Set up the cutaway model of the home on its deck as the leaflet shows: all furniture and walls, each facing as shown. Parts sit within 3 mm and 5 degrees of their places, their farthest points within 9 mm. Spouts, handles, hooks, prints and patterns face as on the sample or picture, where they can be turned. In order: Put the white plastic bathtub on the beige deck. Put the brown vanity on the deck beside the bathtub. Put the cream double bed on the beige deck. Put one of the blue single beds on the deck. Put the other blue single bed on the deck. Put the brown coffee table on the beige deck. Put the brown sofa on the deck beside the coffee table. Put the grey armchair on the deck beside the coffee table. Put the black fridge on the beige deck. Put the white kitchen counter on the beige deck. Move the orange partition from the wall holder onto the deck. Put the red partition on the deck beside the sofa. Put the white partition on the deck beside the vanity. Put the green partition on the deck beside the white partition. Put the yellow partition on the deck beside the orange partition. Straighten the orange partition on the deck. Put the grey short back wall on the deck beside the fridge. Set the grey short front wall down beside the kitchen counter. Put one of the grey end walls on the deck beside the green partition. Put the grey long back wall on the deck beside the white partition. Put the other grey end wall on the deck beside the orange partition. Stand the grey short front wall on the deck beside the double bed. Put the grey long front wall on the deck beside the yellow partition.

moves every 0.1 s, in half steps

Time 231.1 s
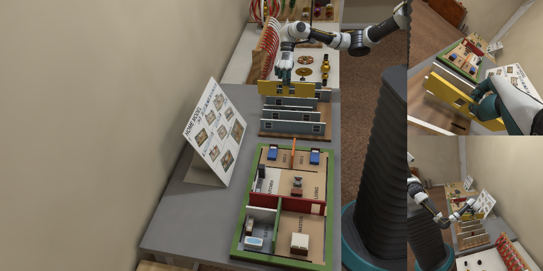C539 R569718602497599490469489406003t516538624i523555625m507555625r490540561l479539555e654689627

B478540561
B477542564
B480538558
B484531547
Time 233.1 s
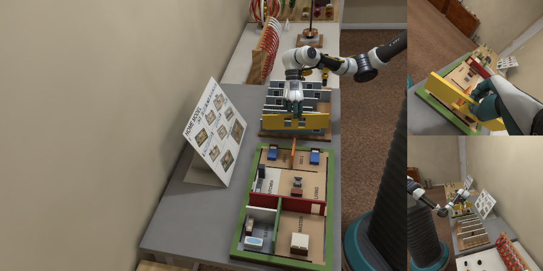C539 R567717540498600491485490402003t516538624i523555625m507555625r490540561l479539555e643695583

R484494389502508499500
R484496389503508501500
R485500391503510501500
R488516394501510502500
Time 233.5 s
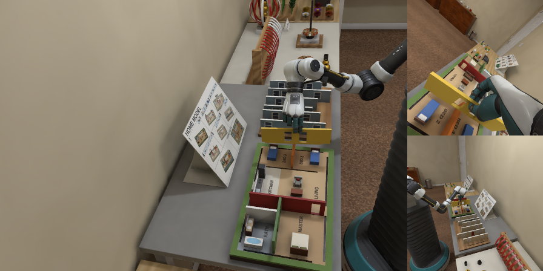C539 R563717517499600492478492403003t516538624i523555625m507555625r490540561l479539555e639700557

R488536406501508502500
R494562431
R496576456500504500500
R500572483
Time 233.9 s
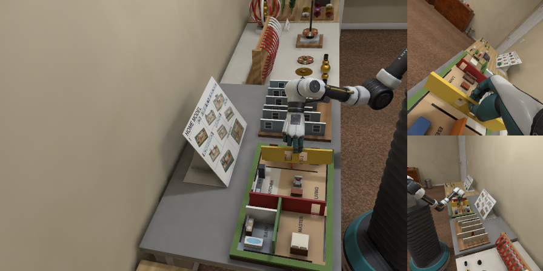C539 R562731505499600492475492404003t516538624i523555625m507555625r490540561l479539555e641701542

R502552496
R503528501
hold
hold
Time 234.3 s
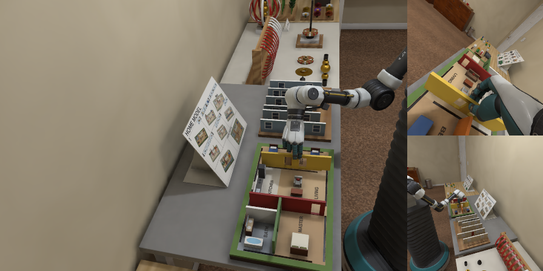C539 R562736505498600492475492404003t516538624i523555625m507555625r490540561l479539555e643702542

R503494498501500502500
R502496499
hold
R502498503499500503500
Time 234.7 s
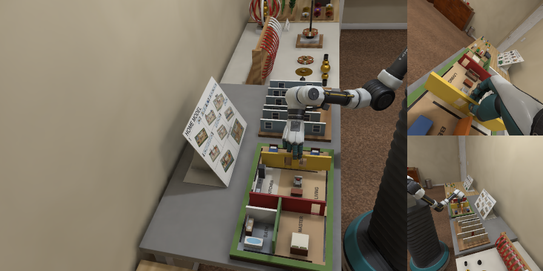C539 R561736505498600492475492404003t516538624i523555625m507555625r490540561l479539555e643702542

R506500513498502511500
R508504519497504514500
R508510519497504514500
R506510513498502511500
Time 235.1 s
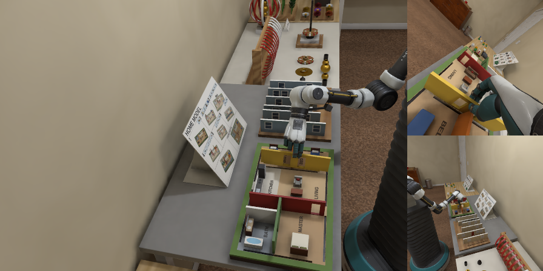C539 R562738508489599491474488404003t516538624i523555625m507555625r490540561l479539555e648705545

R503508505
R502504499
R502504499
R503506498
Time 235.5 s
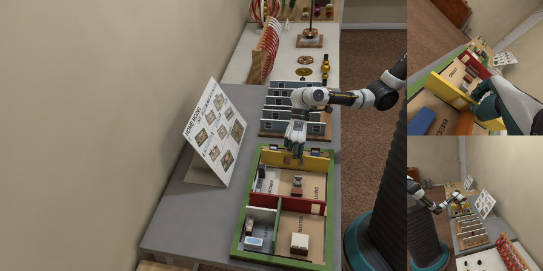C539 R562740509487599491474488404003t516538624i523555625m507555625r490540561l479539555e649706546

R504506499
hold
hold
R502498499
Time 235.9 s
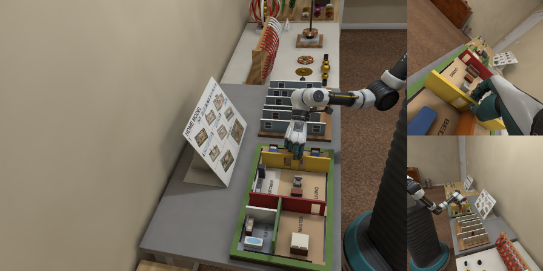C539 R562741509487599490474487404003t516538624i523555625m507555625r490540561l479539555e650706547

hold
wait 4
R502498499
hold
hold
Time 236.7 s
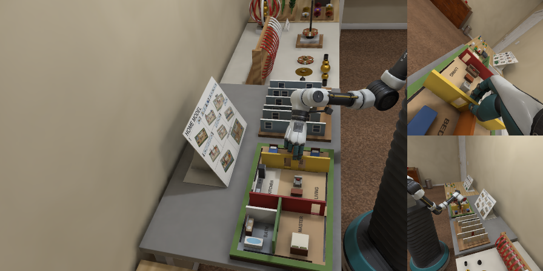C539 R562742509487599491474487404003t516538624i523555625m507556625r490540561l479539555e649706547

hold
R486498505499500498500
R474500508498500497500
R477500506
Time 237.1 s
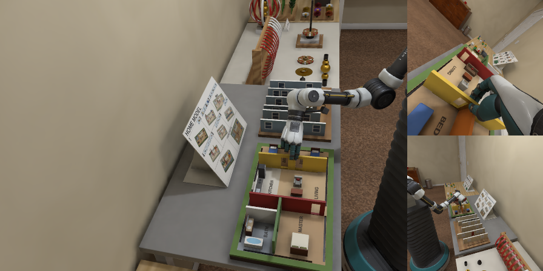C539 R559742510489599489474487404003t516538624i523555625m507556625r490540561l479539555e646704547

R494504502499500503500
R500504500502500506500
R503506501
R503508498502500503500
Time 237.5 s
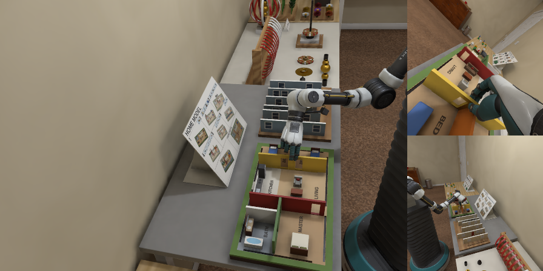C539 R559743510487599490474487404003t517538624i524556625m507556625r490540561l479539555e646704548

R504510499
R504510499
R503510501
hold
hold
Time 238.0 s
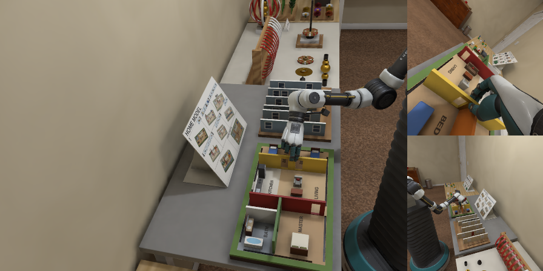C539 R559743510486599490474487404003t517538623i524556625m507556625r490540561l479539555e647705547

R503504501
R503498501
R502498499
hold
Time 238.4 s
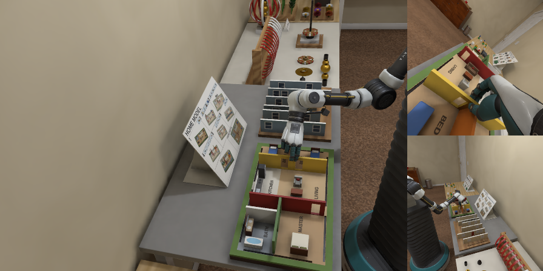C539 R559743510487599490474487404003t517538624i524556625m507556625r490540561l479539555e647705547

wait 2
Rt501510497i499495498m499495498
Rt501500500i500499500m500499500
Rt500498500i500502500m500502500
Rt500497500i500504500m500504500
hold
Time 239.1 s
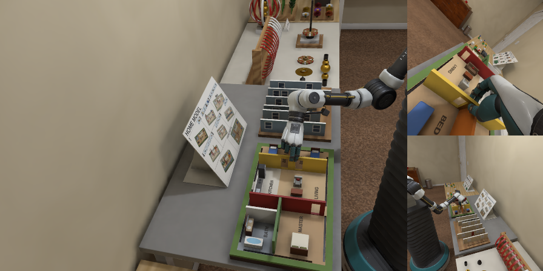C539 R559743510487599490474487404008t517535624i524558625m507558625r490540561l479539555e647705547

hold
Rt499499500i500501500m500502500r500500502l500500502
R503494498t499499500i500501500r500501503
R503482498t499498500r500501503
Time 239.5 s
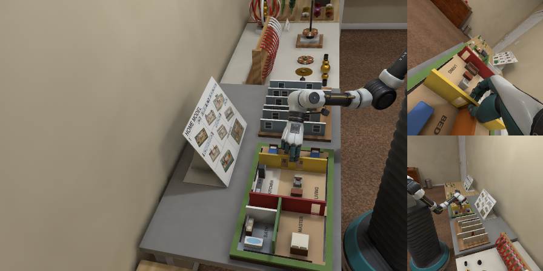C539 R559743510487599490474487404012t516534624i524561625m507561625r490540563l479539557e647705547

R502468499r500500502l500500502
R502460499r500500502
R503462501l500500502
R502474499r500500501
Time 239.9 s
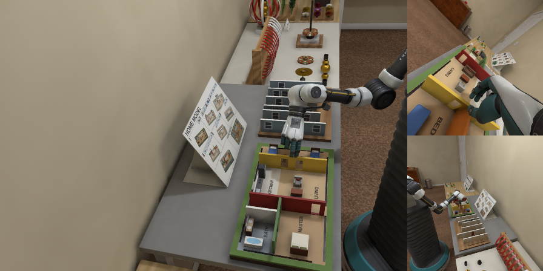C539 R559736510486599490474487404014t516532624i524561625m507561625r490541565l479539559e647705547

hold
hold
hold
R501496502500508500500t499495501i500506500m499505500
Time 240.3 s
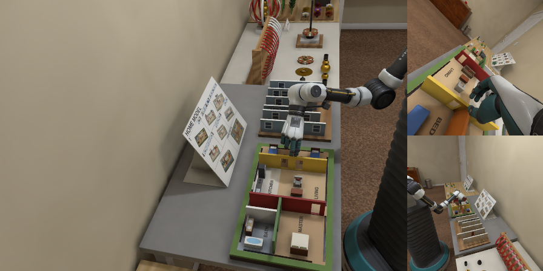C539 R559736510487599490474487404014t516532624i524561625m507562625r490540566l479539559e646704547

R498494504500514500500
R494494509500524500500i500504500m500504500
R489494512501532497500t500498500
R487494514501538497500
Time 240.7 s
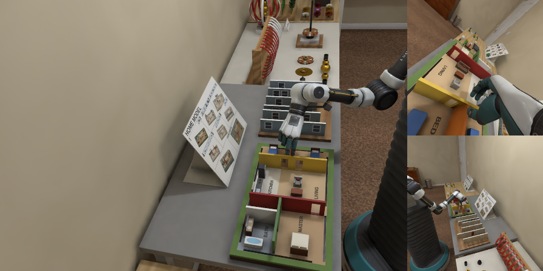C539 R557735512487599493456488411024t515527625i524566625m506566625r490540566l479539559e649706547

R485490513501540497500
R486492515501540497500
R486492515501540497500
R486492515501540497500
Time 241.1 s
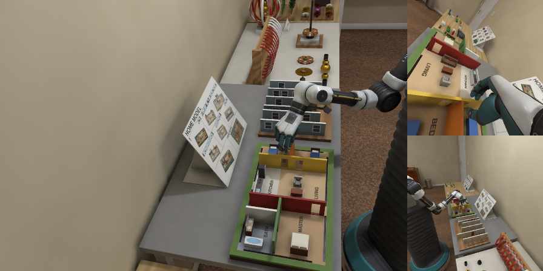C539 R554734516487599497432489427024t515527625i524566625m507566625r490540566l479539559e651706545

R486492515501540497500
R486494515501540497500
R486492515501542497500
R486492515501542497500
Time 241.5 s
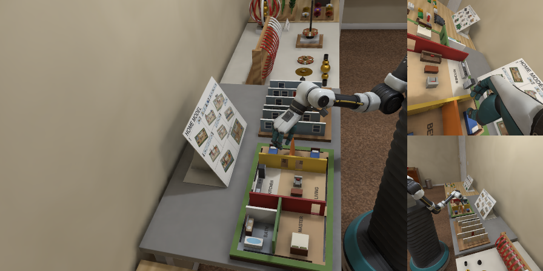C539 R550733519490599500414491450024t515527625i524566625m507566625r490540566l479539559e652706541

R486492515499540498500
R485492517499540498500
R485492517498540497500
R484490516498540497500
